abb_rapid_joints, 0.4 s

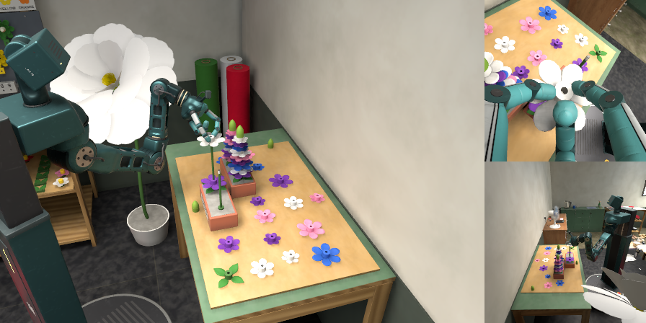R joints -11 50 114 -61 -108 140, 500 -119 1037, -13 -75 -65, -95 28 -13, 24, tips 0 -22 143, 15 9 156, 19 -11 99. Torso joints 493. Base. Camera -308 -1026 1731, 61 57 -55, 67 -74 -1
MoveAbsJ [-10.7,50.5,113.7,-61.2,-107.7,140.0], vmax, fine, tool0;
g_MoveTo 23.6;
Set_thumb [0.0,-21.6,143.0];
Set_index [15.0,8.7,156.4];
Set_middle [18.5,-10.7,99.1];
Set_torso [492.6];
Set_base [0.0,0.0,0.0];

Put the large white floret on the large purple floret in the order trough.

MoveAbsJ [-10.6,49.2,113.8,-60.8,-107.4,140.7], vmax, fine, tool0;
g_MoveTo 21.2;
Set_thumb [0.0,-20.3,142.9];
Set_index [12.8,7.6,155.7];
Set_middle [18.6,-10.3,99.1];
